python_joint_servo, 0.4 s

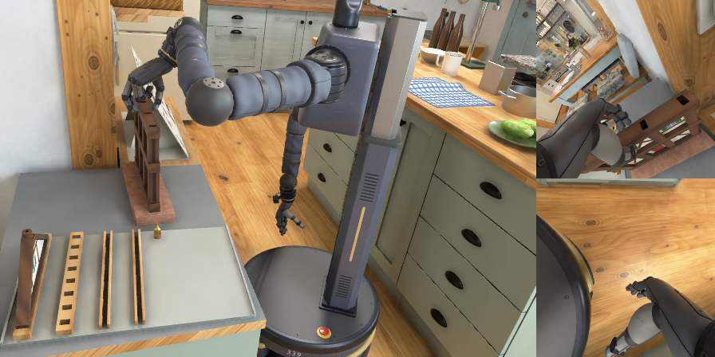R joints 21 25 -127 39 -123 11 -94, 121 -309 288, -65 17 -74, 69 -29 -67, 96, tips 15 -12 123, 21 106 124, 4 106 125, -13 107 122, -28 104 102. L joints 86 58 -74 123 57 -105 90, 503 280 965, 0 0 -100, -82 -58 0, 35, tips 15 -21 124, 23 -71 125, 7 -71 125, -10 -40 61, -22 -39 56. Torso joints 603. Base. Camera -10 1325 1413, 14 -87 -48, -97 -22 12
right.servo_j([0.367, 0.436, -2.217, 0.687, -2.146, 0.191, -1.641])
right.gripper.move(0.096)
right.move_thumb(0.015, -0.012, 0.123)
right.move_index(0.021, 0.106, 0.124)
right.move_middle(0.004, 0.106, 0.125)
right.move_ring(-0.013, 0.107, 0.122)
right.move_little(-0.028, 0.104, 0.102)
left.servo_j([1.495, 1.020, -1.286, 2.138, 0.992, -1.834, 1.578])
left.gripper.move(0.035)
left.move_thumb(0.015, -0.021, 0.124)
left.move_index(0.023, -0.071, 0.125)
left.move_middle(0.007, -0.071, 0.125)
left.move_ring(-0.010, -0.040, 0.061)
left.move_little(-0.022, -0.039, 0.056)
torso.move(0.603)
base.move(0.000, 0.000, 0.000)

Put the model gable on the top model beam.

right.servo_j([0.367, 0.438, -2.214, 0.690, -2.154, 0.194, -1.636])
left.servo_j([1.553, 1.087, -1.219, 2.085, 1.058, -1.838, 1.435])
left.move_thumb(0.015, -0.022, 0.124)
left.move_ring(-0.010, -0.040, 0.065)
left.move_little(-0.021, -0.039, 0.060)
